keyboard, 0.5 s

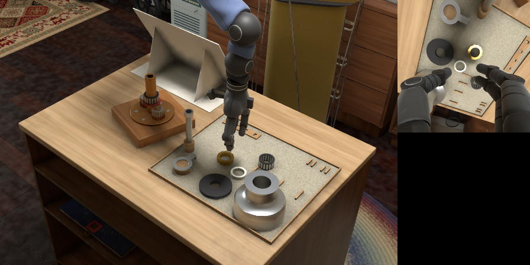R 109 1030 1277, -1 100 2, 34 -1 94, 53, tips 0 -38 176, 15 37 178, -15 37 178. Base. Camera 1175, 0 62 78, 100 0 0

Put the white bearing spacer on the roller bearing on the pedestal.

> d18 f73 s17 q6
